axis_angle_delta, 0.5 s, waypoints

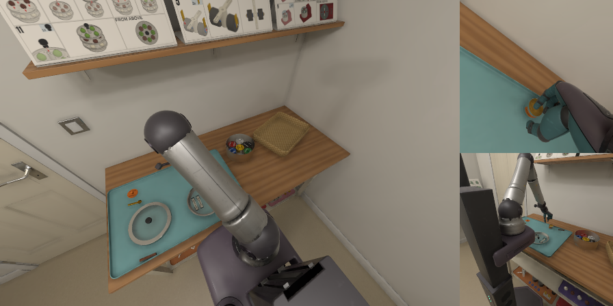R 595 117 962, 0 0 -100, 100 -7 0, 14, tips 15 27 124, 15 67 125, 6 44 74, -10 40 66, -21 39 60. Base. Camera 10 118 1705, 56 -31 -77, -48 -88 0

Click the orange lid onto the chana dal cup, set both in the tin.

position: 2.0 22.5 -2.1; rotation: 0.00 0.01 1.00 20.2; gripper: 1.3; thumb: 0.0 0.0 0.0; index: 0.0 -0.1 0.0; middle: 0.0 0.0 0.0; ring: 0.0 0.0 -0.1; little: 0.0 0.0 0.0
